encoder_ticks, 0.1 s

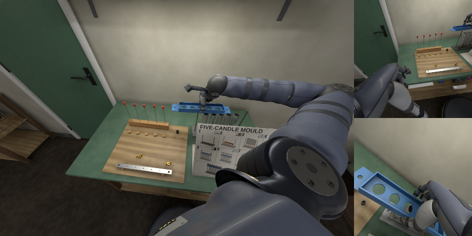R joints 100 91 -104 129 51 -79 81, 433 -429 266, 1 1 -100, 79 -62 0, 32, tips 16 15 124, 17 77 125, 7 45 62, -10 43 56, -22 42 51. L joints 2 66 21 111 107 -86 1, 401 341 332, -25 -43 -87, -87 50 0, 72, tips 15 12 123, 16 -105 124, 6 -43 74, -10 -40 66, -22 -39 60. Torso joints 759. Base. Head -35 47. Camera 116 -46 690, 56 -39 -73, -57 -82 0
3183,3082,869,3520,2626,1148,2974,32,16,15,124,17,77,125,7,45,62,-10,43,56,-22,42,51,2066,2796,2290,3313,3266,1068,2056,72,15,12,123,16,-105,124,6,-43,74,-10,-40,66,-22,-39,60,759,0,0,2048,1651,2582

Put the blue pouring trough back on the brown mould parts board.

3157,2968,871,3521,2615,1103,3086,16,19,47,116,19,45,116,7,44,63,-11,42,56,-22,42,51,2065,2796,2291,3312,3267,1067,2055,72,15,12,123,16,-106,124,6,-43,74,-10,-40,66,-22,-39,60,759,0,0,2048,1651,2582
